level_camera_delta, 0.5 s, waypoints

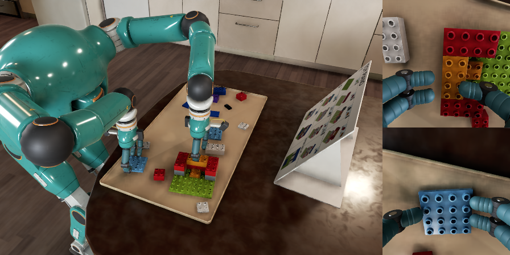R -187 707 723, 1 100 -1, 14 1 99, 53, tips 0 -36 133, 12 34 134, -12 34 134. L 23 660 715, 0 100 1, -22 1 -98, 26, tips 0 22 129, 12 -21 130, -12 -20 130. Base. Camera 722, 0 62 79, 100 0 0

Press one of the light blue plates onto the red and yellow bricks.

R500500500500500500501t500500500i500500500m500500500 L564518661500494499502t500500500i500498501m500498500 B500500500
